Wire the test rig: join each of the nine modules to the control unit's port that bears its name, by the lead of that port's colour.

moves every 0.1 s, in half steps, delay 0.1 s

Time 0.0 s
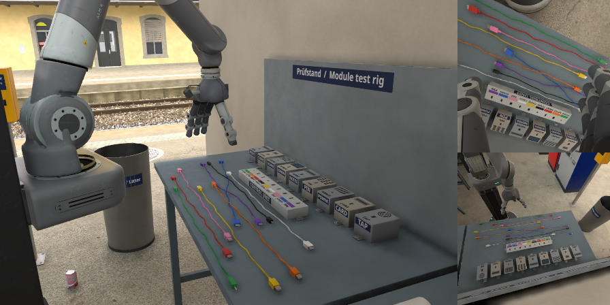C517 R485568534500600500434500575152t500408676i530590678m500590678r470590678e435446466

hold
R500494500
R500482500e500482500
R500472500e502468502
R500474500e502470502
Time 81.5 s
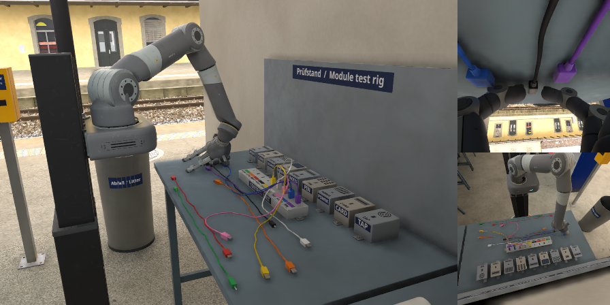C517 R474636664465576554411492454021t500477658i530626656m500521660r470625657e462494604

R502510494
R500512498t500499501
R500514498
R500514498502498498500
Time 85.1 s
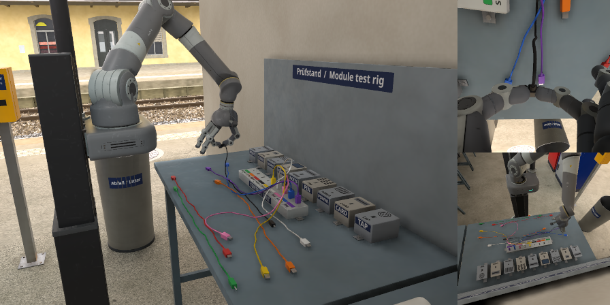C517 R489606635486599510409491460006t500482657i530594676m500512660r470595676e436469599

R557490401444502475500
R561490403444502475500
R567494405444502475500
R577498409446500475500
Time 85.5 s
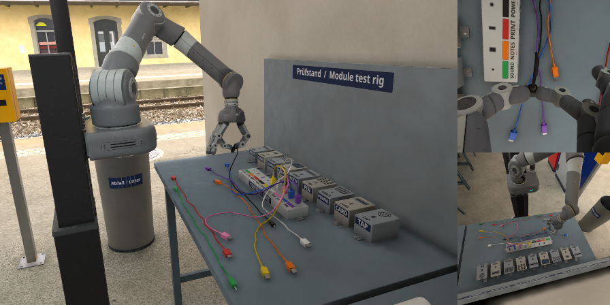C517 R502604612502596471407492465006t500483657i530595676m500512660r470595676e426476608

R589502411446500475500
R597512419450502477500
R599526429456502479500
R583552447466500484500
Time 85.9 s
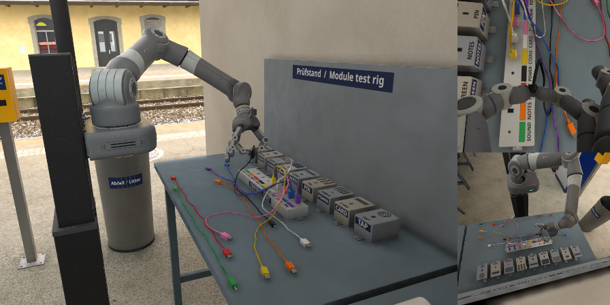C517 R522605593516577438405494469006t500483657i530595676m500512660r470595676e427498619

R560574467480500490500
R534572482490498494500
R516556494
R504530500
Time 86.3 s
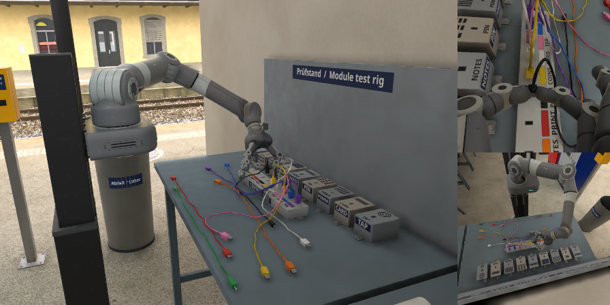C517 R533619587520567428405496470006t500483657i530595676m500512660r470595677e436520622

Rt500519488i500499501m500470479r500499500
R500502498t500516490i500496502m500475483r500497501
Rt500513492i500492503m500479487r500494502
R500500500t500509495i500494502m500484492r500494502
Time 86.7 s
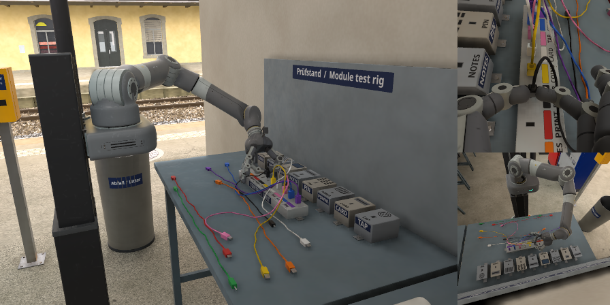C517 R534621587521567428405496469006t500483657i530593677m500512660r470593677e436523622

Ri500499500m500485492r500498501
R500502500i500503499r500502499
R502504502498502500500i500505498r500504498
R502508502
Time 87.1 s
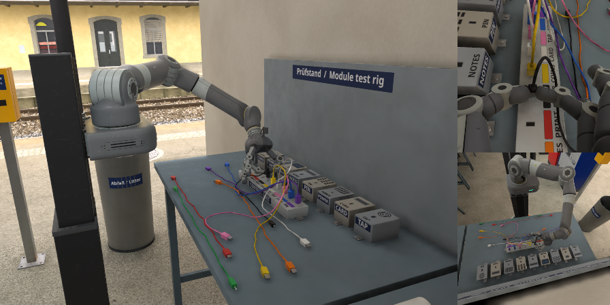C517 R534621587521567428405496469007t500482657i530590678m500512660r470590678e436524622

R502510500
R500508498
R498508500
R500508500i500501500r500502500
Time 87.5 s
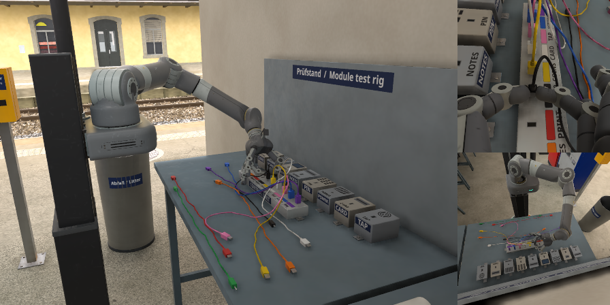C517 R534623587520566428405496470007t500482657i530593677m500512660r470593677e437526622

R500510500
R500510500t500511493i500501500m500482489
Rt500513492m500478487
Rt500516491m500473482
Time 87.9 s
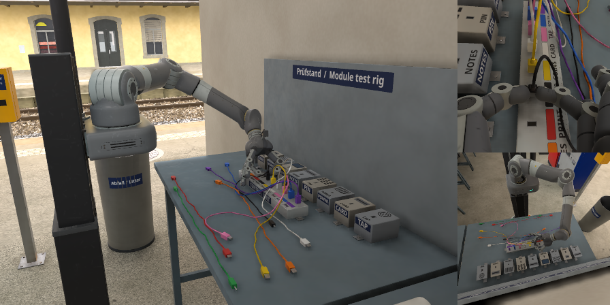C517 R534624587520566428405496470006t500482656i530594677m500512660r470595676e437527622

Rt500518490m500471479
Rt500520488m500468476
R500508498t500521488m500467475
R500512498
R500516498
R500518498
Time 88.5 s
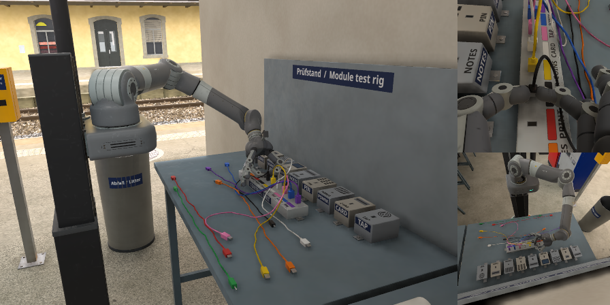C517 R534625587520566428405496470006t500483657i530594677m500512660r470595677e437527622

R500516498
hold
R500516498500500502500
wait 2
R500508498t500518489i500503498m500469478r500503498
R500500498t500508495i500515492m500484489r500514492
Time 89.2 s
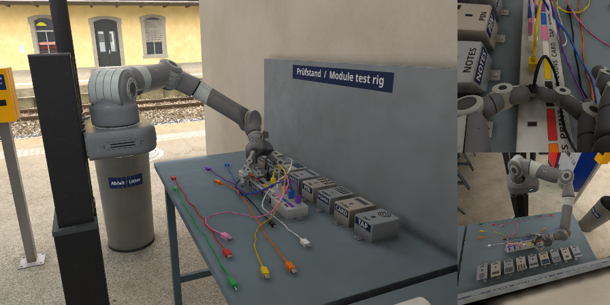C517 R534625587520566428405496470006t500483656i530594677m500513660r470595677e438528622

R500500498t500495501i500522487m500504498r500517491
Rt500491502i500526483m500512500r500522486
Rt500490503m500513501r500517488
R500496500t500492501i500510492r500512490
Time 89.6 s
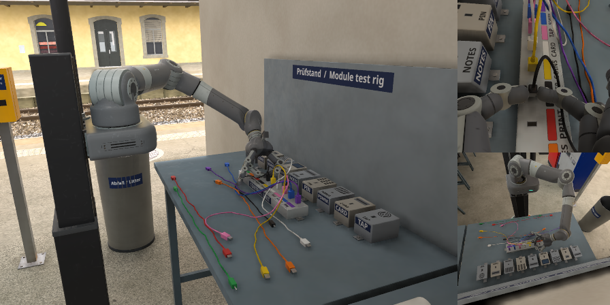C517 R534625587520566428405496470010t500481657i530611668m500514659r470609669e438527622

R496480514502500498500t500497500i500503497m500504501r500507494
R492462526508500494500m500500501
R490454524522500486500m500499500
R492454516534500478500
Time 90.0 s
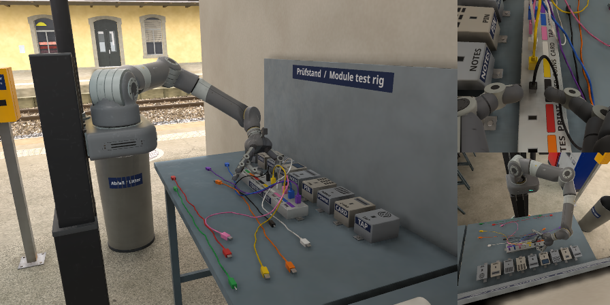C517 R533621590521568429405499470029t500473658i530624658m500525660r470624657e435524623

R494456510542500473500e446408493
R494456508544500471500
R494446506544500473500
R492432508540500479500
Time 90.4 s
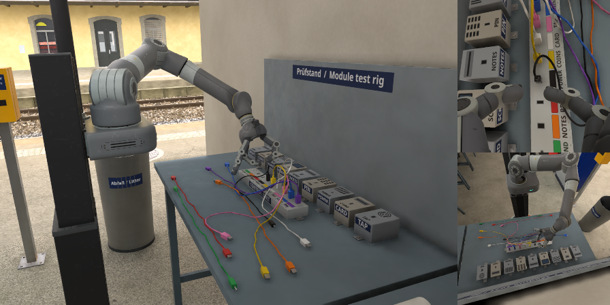C517 R532612593536580452407526474028t500473658i530624657m500524660r470625657e423504621

R478412512528500494500
R460404517518498512500
R428436523518498526500
R400476525524498534500e505396424
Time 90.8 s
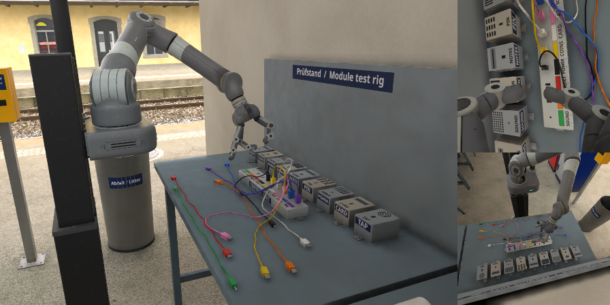C517 R527594597541587472409536481028t500473658i530624657m500524660r470625657e416480611

R386506528527496538500
R384522526531496540500
R384530524535494539500
R384530524537492537500
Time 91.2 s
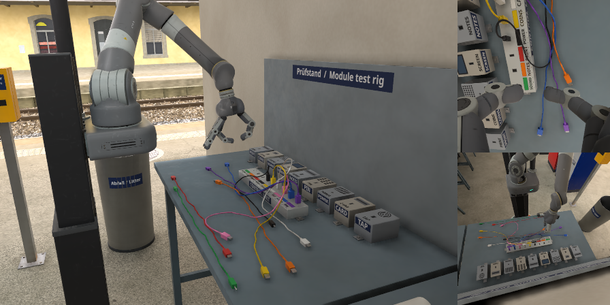C517 R502593603517598492403515484028t500473658i530624657m500524660r470625657e418460595

R384528524540490535500
R386528524542488531500
R394530524540486525500
R402532525538484521500e556506489
